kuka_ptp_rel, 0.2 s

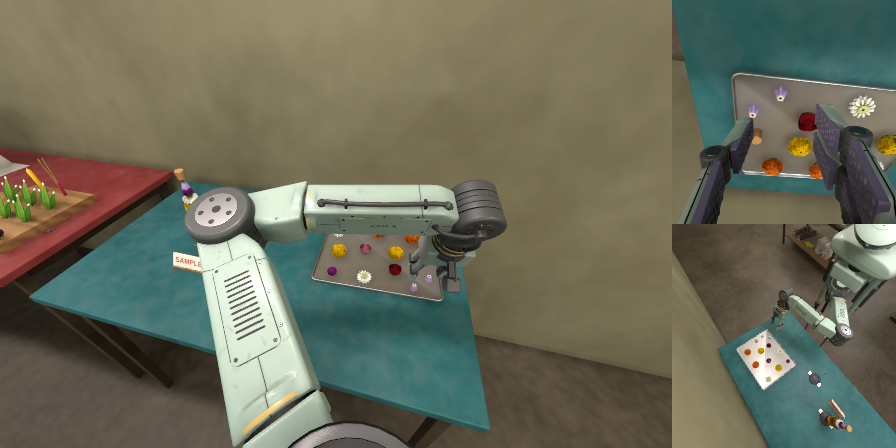R joints -42 101 77 128 -86 -93 -89, 645 -144 151, 35 2 -94, -4 100 0, 51. Torso joints 618. Base. Head 8 39. Camera 241 11 599, 77 10 -63, 13 -99 0

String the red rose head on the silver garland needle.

PTP_REL {A1 -2.11, A2 -2.56, A3 4.74, A4 -1.10, A5 8.54, A6 3.31, A7 2.73}
